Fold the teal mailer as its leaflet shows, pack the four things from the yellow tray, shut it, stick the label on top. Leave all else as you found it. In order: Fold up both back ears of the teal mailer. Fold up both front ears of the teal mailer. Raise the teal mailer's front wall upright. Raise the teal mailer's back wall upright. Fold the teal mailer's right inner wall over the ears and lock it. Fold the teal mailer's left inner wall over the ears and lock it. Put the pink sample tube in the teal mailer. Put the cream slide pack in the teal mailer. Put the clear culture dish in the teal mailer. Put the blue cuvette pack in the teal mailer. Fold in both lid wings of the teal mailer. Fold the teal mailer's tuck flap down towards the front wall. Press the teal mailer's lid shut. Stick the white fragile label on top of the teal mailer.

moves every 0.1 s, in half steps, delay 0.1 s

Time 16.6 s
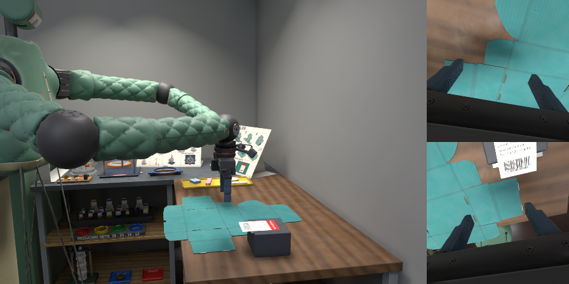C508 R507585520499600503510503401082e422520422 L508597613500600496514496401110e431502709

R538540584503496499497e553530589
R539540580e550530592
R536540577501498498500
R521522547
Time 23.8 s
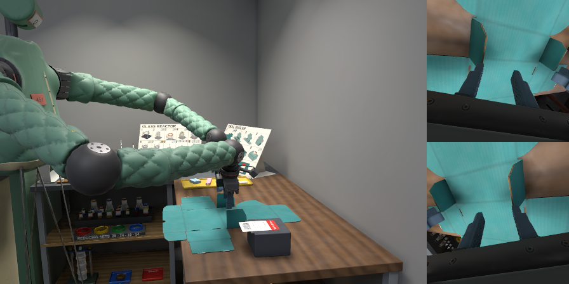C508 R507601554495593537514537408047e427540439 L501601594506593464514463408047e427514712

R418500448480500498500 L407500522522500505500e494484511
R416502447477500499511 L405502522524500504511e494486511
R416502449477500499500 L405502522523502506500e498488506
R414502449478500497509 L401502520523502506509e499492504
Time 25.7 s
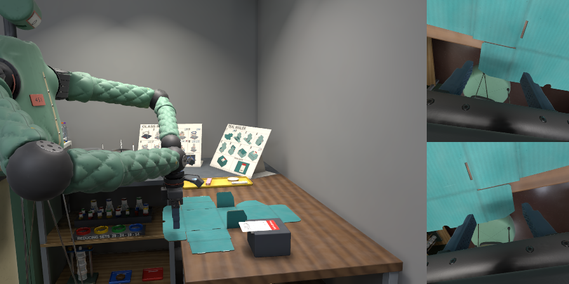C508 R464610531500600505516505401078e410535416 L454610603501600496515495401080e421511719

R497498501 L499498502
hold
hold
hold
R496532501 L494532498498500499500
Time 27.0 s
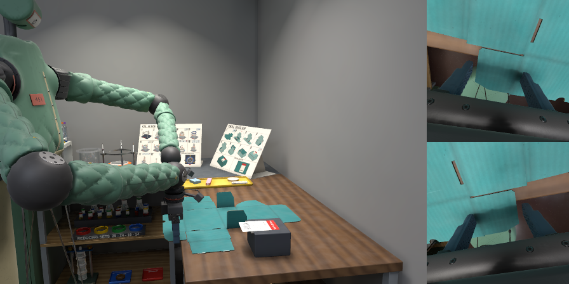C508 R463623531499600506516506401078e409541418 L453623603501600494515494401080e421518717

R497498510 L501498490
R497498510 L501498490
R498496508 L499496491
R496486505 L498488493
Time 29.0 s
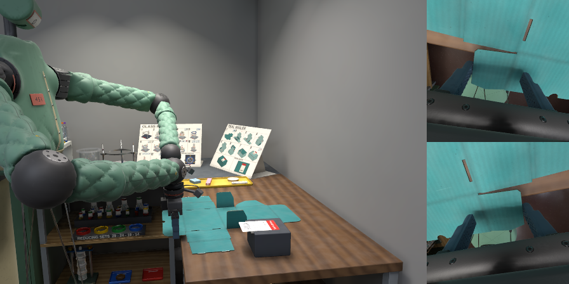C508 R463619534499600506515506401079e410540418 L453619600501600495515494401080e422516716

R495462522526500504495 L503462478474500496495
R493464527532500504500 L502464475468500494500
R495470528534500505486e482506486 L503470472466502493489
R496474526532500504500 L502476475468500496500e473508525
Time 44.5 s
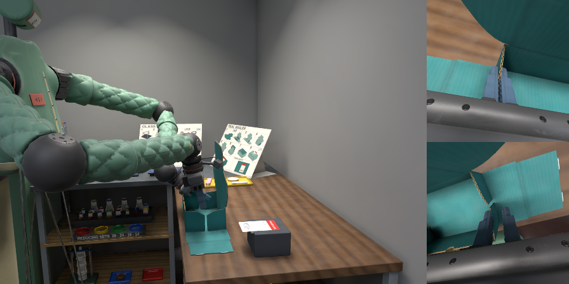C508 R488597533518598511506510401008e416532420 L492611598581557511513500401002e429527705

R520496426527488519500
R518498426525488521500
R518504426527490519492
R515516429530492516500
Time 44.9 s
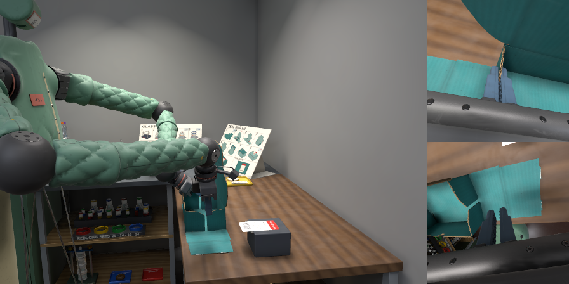C508 R493597516501595532512531406000e406529409 L492611598581557511513500401002e428527705

R512532430532496511500
R510544432532498506500
R507554433534500505500
R506556437534500505500e474544502
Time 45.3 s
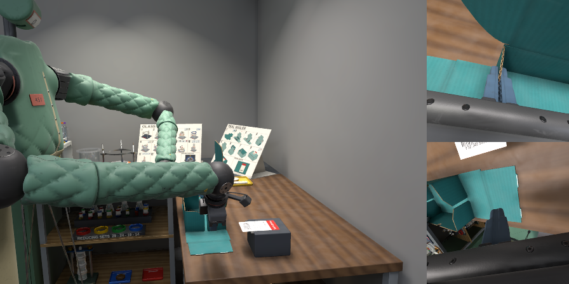C508 R496605500492584554512555417000e396534403 L492611598581558511513500401002e428527705

R505542453527500502500e487536508
R503518478e501520511
hold
hold
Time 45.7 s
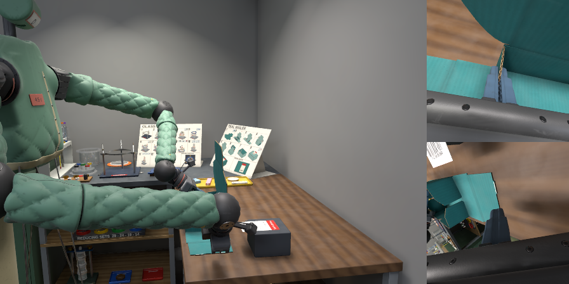C508 R497613491491574567510567427000e390540402 L492611598581558511513500401002e428527705

R497498503500500500500
R497498501
hold
R497500503 L500504506497500495500
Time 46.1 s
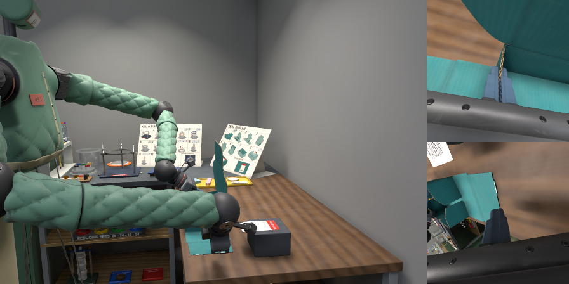C508 R497613491491574567510567427000e390540402 L492611598581557511513500401002e428527705

R494510506 L499504508494500494500
R491518510 L499504510491498495500
R490520511500502500500 L499504510489498494500
R490520511 L499504508491500495500
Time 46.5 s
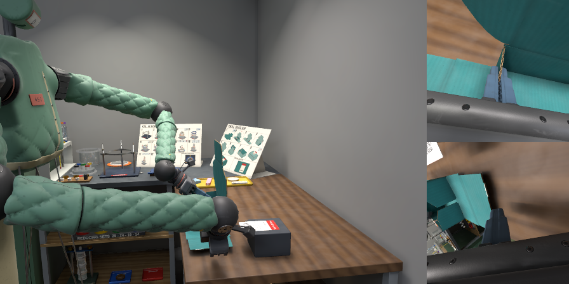C508 R496616493491574567510567427000e390542403 L492611598582557508514494401002e427527707

R489518509
R490514518
R490504537
R494482544
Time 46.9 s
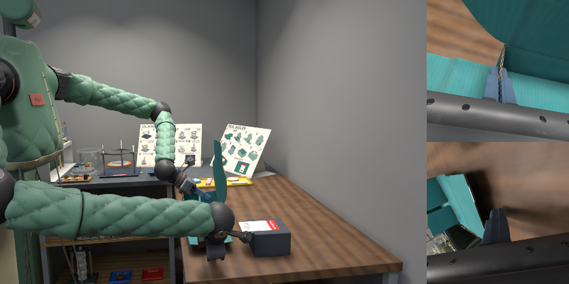C508 R494621496491574567510567427000e390544404 L492611599582557506513492401002e425528709

R493452540 L500504506
R494428538e518478502 L501504504503498497500
R492416550e524474504 L500504500508498496500
R491414560494500500500 L501506498511500497500
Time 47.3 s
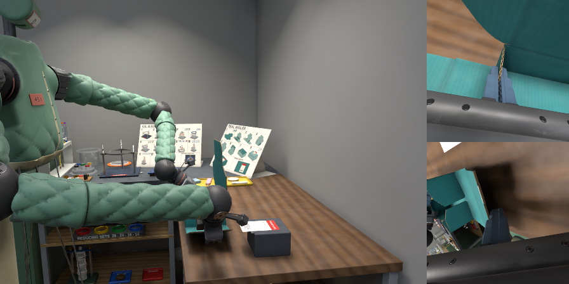C508 R493609505492574567510567427000e391542404 L492611599581558507514494401002e425528708

R488426568485500499500 L501508498511500497500
R489440572478500497514 L500510500510500495500
R490460570476500496500
R490474568474500496532
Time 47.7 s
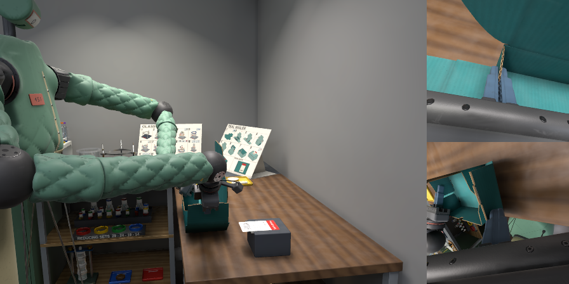C508 R491595519493582557510557419000e398535405 L492611598581557512514500401002e428527705

R491484566470500496500
R490494562468500496529e569482554
R492502556468500496500 Le505506491
R492508550470500496516
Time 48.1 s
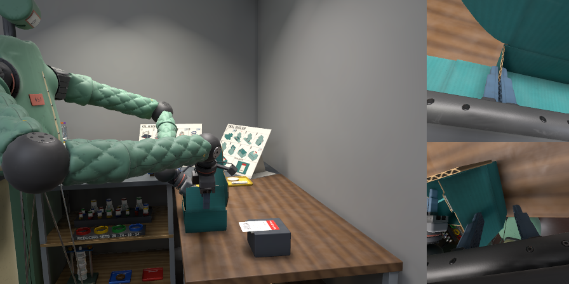C508 R489593533496593537512537408050e410531414 L492611598581557511514500401002e428528705

R492516544472500497500
R494520538474500496506
R493524535476500496500
R494524532478500497500
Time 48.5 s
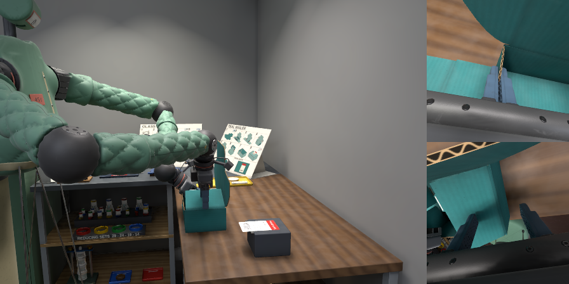C508 R488597542499599516512516402071e421529425 L492611598581558511513500401002e428527705

R494526525480498498500
R496528518485500495500
R497534510489500488500
R497540503495500482497e501516511
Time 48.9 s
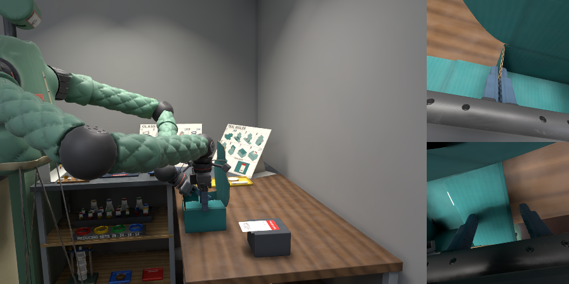C508 R488603547502600503513503401071e428530434 L492611598581557511514500401002e429527705

R497544497500500479500e490520497 L499510504501500496500
R499546491501500477492e484524491
R497544489503500478500
R498532487503500478487 L499510504
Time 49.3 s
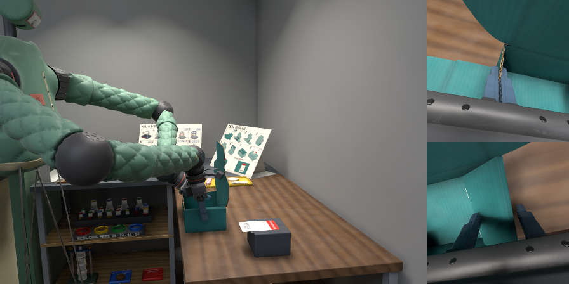C508 R487613546518598503513500401061e426533433 L492611598581557511513500401002e428527705

R501520484502500480500
R501508485501500484484
R501502485500500487500
R500496487501500492488
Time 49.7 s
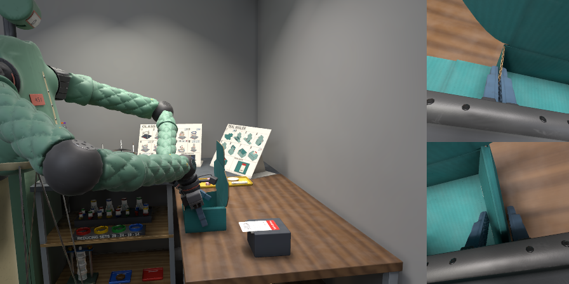C508 R488617543532595504513500401032e421537429 L492611598581557511513500401002e428527705

R499496489
R499496491
R500496494
hold
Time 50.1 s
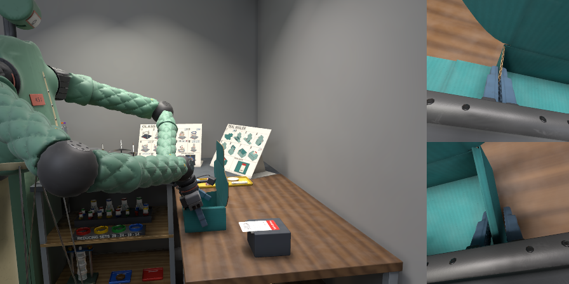C508 R488617542534594505513501401021e419537427 L492611598581557510513500401002e428527705

R499496496498500499479
hold
hold
hold
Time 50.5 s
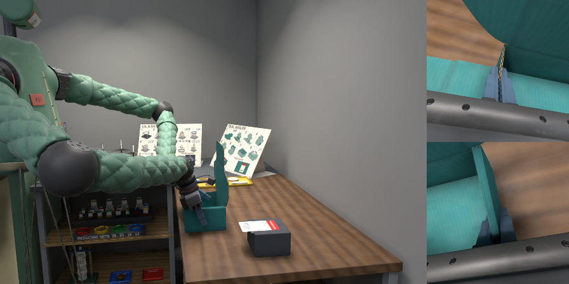C508 R488617542534594504513500401009e419537427 L492611598581557510513500401002e428527705

hold
hold
hold
R499506497502500501508
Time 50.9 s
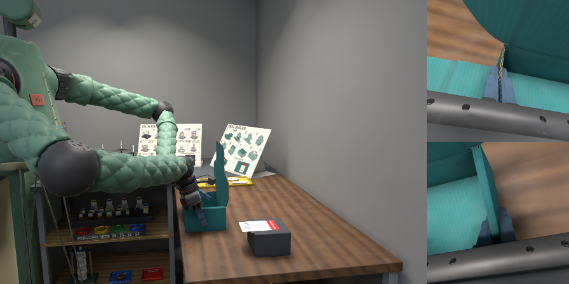C508 R488617541535594504513499401008e420537427 L492611598581557510513500401002e428527705

R499518497
R498524499
R499534497e503514511
R499538497e504514514
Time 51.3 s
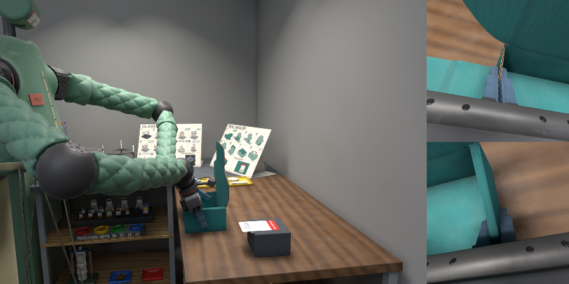C508 R488619541535594505513500401010e419538427 L492611598581557510513500401002e429527705

R499538497e502516513
R499536497
hold
R501532498501500498500
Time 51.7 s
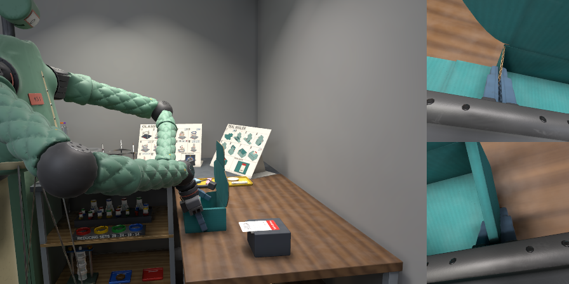C508 R488621541533594504513500401009e420538428 L492611598581557510513500401002e429527704

hold
hold
R503532497
R505536497501498496500
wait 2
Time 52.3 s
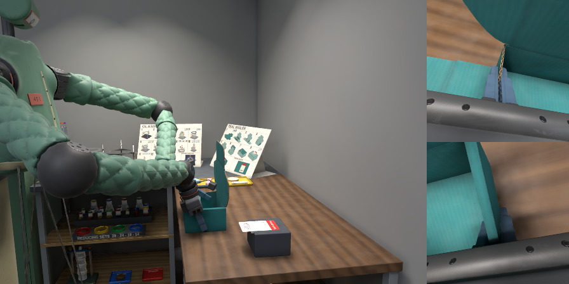C508 R488621541532594504513500401009e420538428 L492611598581557510513500401002e429527704

R506520496501498496490
R506506496
R505494497
R503486497
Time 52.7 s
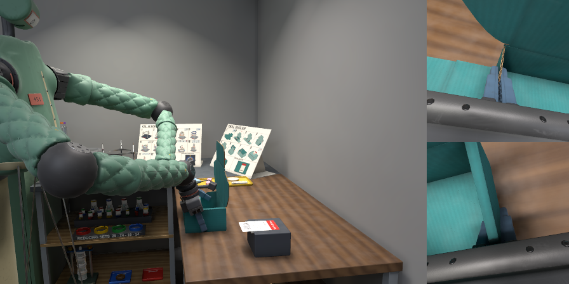C508 R488621541532595504513500401009e420538428 L492611598581557511513500401002e429527704

R501484498
hold
R501490498
R501494498
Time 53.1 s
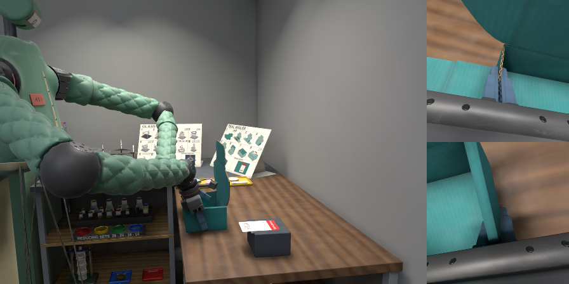C508 R488620541532595503514498401009e420538428 L492611598581557510513499401002e428527705

R501500498
R501508498
R501514498
R501516498
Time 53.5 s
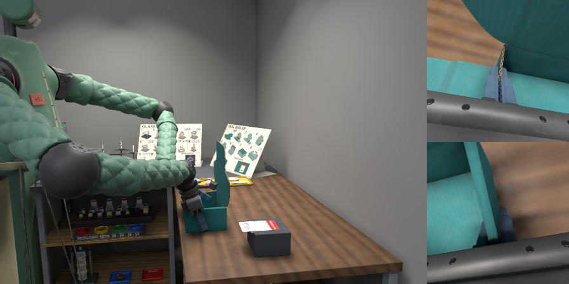C508 R488621541532595505514500401009e419538427 L492611598581557511513500401002e429527705

hold
hold
R501524498500500494508
R501530498
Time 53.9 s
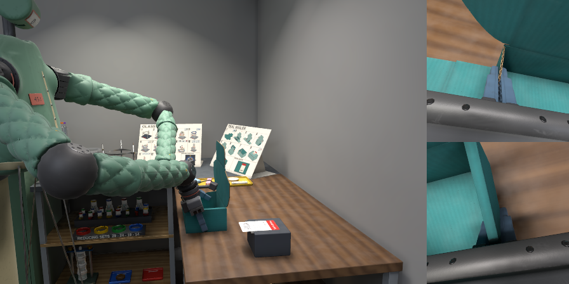C508 R488621541532595505514500401009e419538428 L492611598581557511513500401002e429527704

Re498514506
hold
R501530498
hold
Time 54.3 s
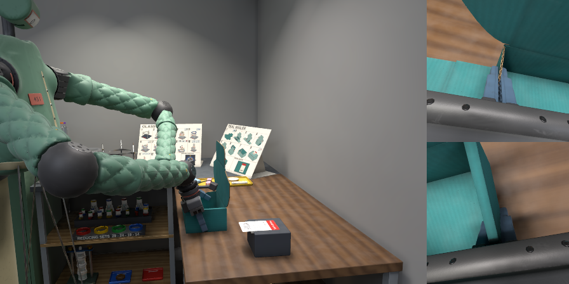C508 R488621541532595504514500401009e420538428 L492611598581557510513500401002e429527704

hold
hold
hold
hold
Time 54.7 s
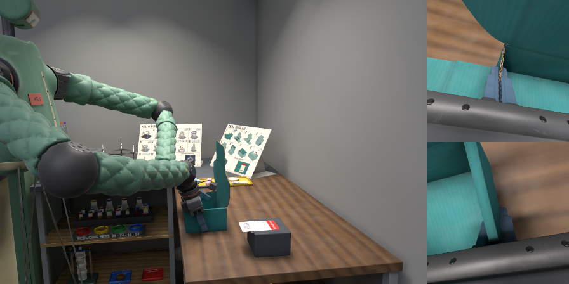C508 R488621541532595504514500401009e420538428 L492611598581557510513500401002e429527704

R501532498
R503536499
hold
hold
R503520499
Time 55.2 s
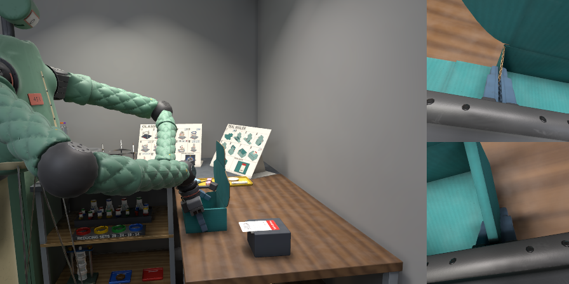C508 R488621541531595504514500401009e420538428 L492611598581557510513500401002e429527704

R503504499502500492510
R503494499502500492508
R503488499
R501488498
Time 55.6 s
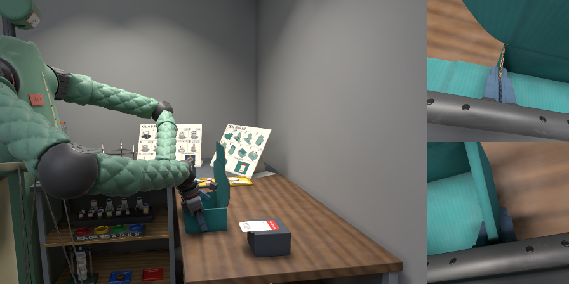C508 R488621541532595505514500401016e419538428 L492611598581557510513500401002e428527705

hold
hold
hold
hold
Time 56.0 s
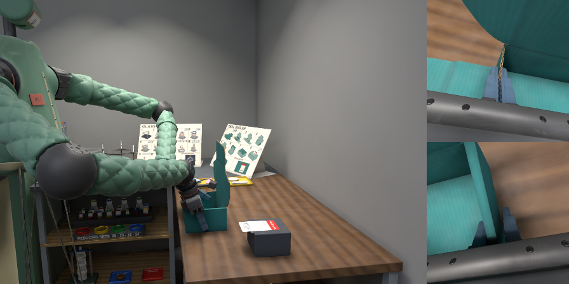C508 R489620541534594505514500401018e419538427 L492611598581557510513500401002e428527705

R497500501500500500494
hold
R499500502
R500502500500500500496
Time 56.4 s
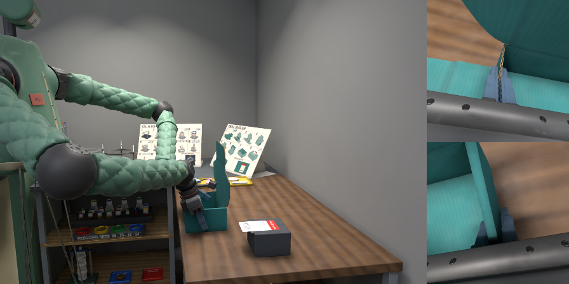C508 R488620541534594505514500401012e419538427 L492611598581557510513500401002e428527705

R498510499
R499518497500500500497e505506510
R499528497
R499538497
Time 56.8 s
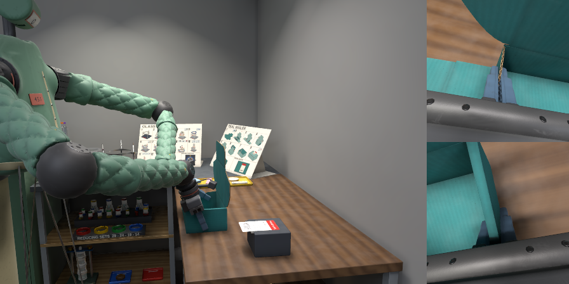C508 R489620541534594505514500401009e419538427 L492611598581557510513500401002e429527704

R499538497500502500504
hold
hold
hold
hold
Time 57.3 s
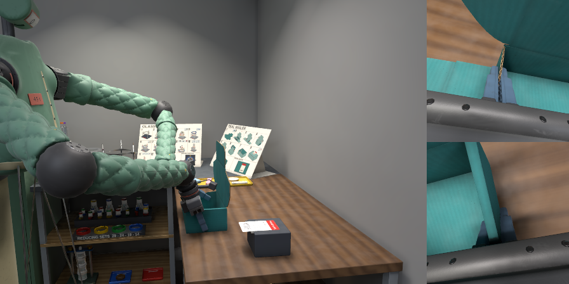C508 R488621541533594505514500401009e419538427 L492611598581557510513500401002e429527704

hold
R501514498 L502510507501498496504
R501496498 L502510507501498496523
R500494500
R500492500
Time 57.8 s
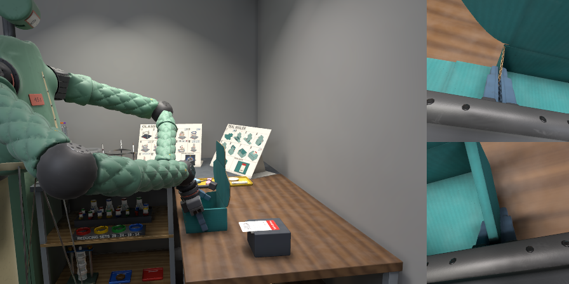C508 R488621541533594505514500401009e419538427 L492611598581557511513500401012e428527705

hold
L494500504
L470472501
L446444499501500498497e496484513
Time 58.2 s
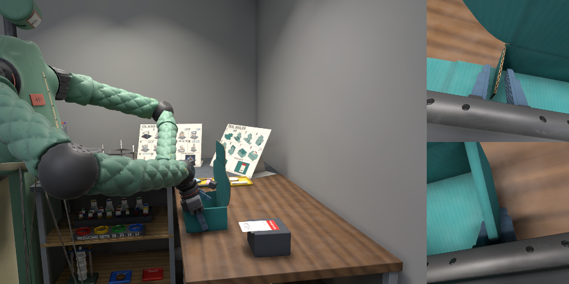C508 R489620541534594505514500401009e419538427 L491611598581558511513500401025e428527705

L445434507493502508500e488464530
L458448520489504522500
L473466531486506529496
L486482536483506532500
